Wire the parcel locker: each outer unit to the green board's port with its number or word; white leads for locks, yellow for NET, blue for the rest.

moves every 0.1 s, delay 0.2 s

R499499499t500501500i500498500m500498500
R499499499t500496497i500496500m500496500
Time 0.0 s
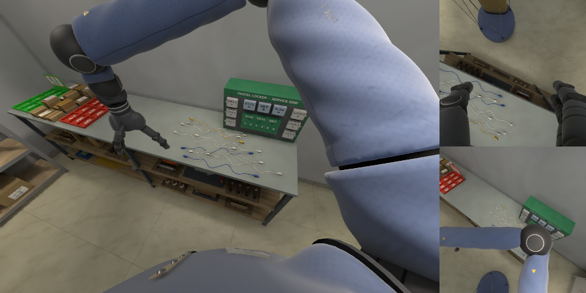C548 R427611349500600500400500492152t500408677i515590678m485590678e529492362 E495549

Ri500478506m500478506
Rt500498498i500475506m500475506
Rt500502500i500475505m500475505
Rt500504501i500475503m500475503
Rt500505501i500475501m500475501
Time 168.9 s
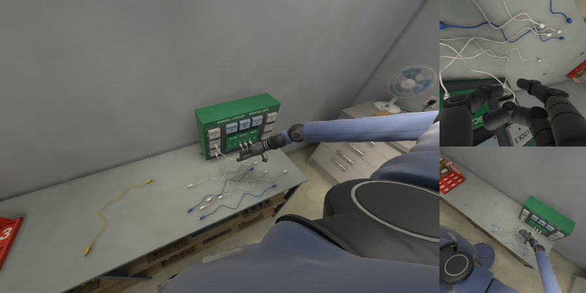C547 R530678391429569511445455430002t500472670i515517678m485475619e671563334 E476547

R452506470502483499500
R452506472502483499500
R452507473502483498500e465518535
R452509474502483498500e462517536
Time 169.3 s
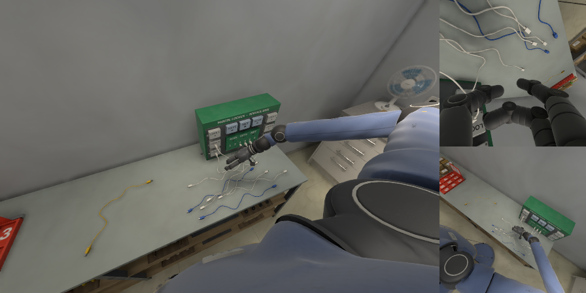C547 R513681380429570497461457418002t500472670i515517678m485475619e663570343 E476547

R451511475503484499500e457518536
R450513477503484499500
R451516480502484498500
R452520486502485498500
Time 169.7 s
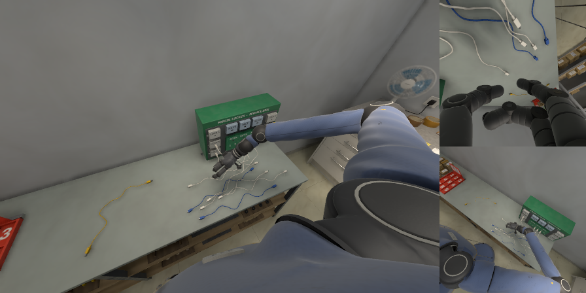C547 R493685369433572482482461410002t500472670i515517678m485475619e646577358 E476547

R454525491502487499500
R459530499502490499500e448519524
R464534507501493499500e453518519
R473533513501497500500e463517512
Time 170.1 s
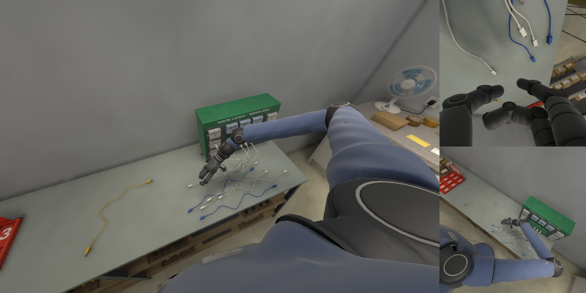C547 R473694363439574470502463407001t500472670i515517678m485475619e624587372 E476547

R481529514e473517506
R489521512
R494514508
R497506504
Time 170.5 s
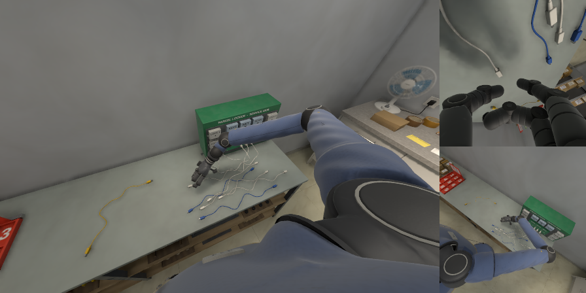C547 R461710368441574466508464407001t500472670i515517678m485475619e606596378 E476547

hold
hold
hold
hold
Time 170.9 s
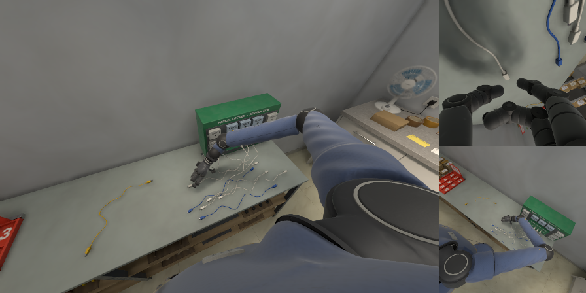C547 R460713370441574467507464407001t500472670i515517678m485475619e604597378 E476547

hold
hold
R499499499
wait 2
R500499499
hold
R497503498
R494507497500502499500
R492512496499503499500
R492514496499503500500
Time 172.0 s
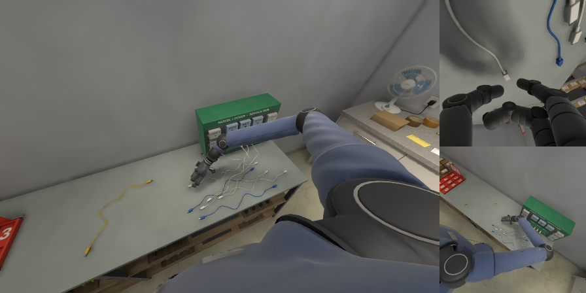C547 R459713370441574467507464407001t500472670i515517678m485475619e604597378 E476547

R495515496500502500500
R499513498
R500508499
R500504499
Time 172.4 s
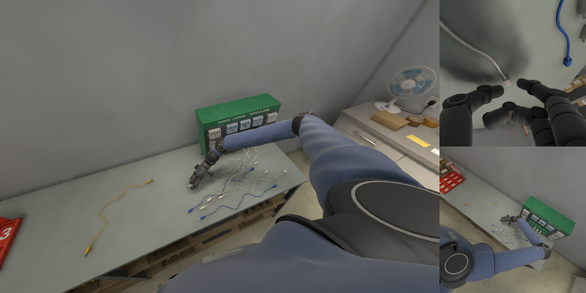C547 R457720369441574468504463407001t500472670i515517678m485475619e601602377 E476547

R499501499
hold
hold
R500499498
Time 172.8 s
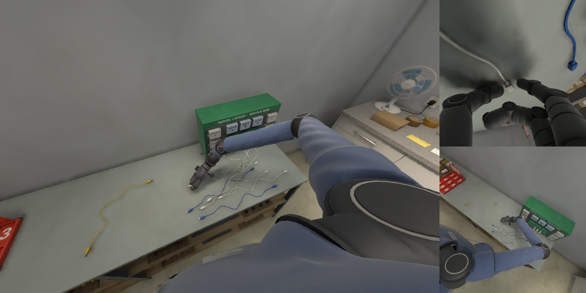C547 R457722369441574469503463407001t500472670i515517678m485475619e601603377 E476547

hold
hold
Rt500506499i500480491
Rt500508499i500479490
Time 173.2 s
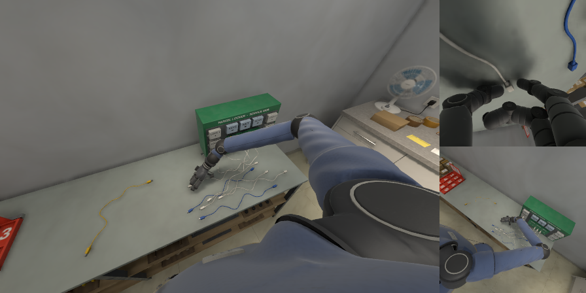C547 R457723369441574469503464407001t500472670i515517678m485475619e601603377 E476547

Ri500481491
Rt500506498i500485490
Rt500510495i500481488
Ri500481488
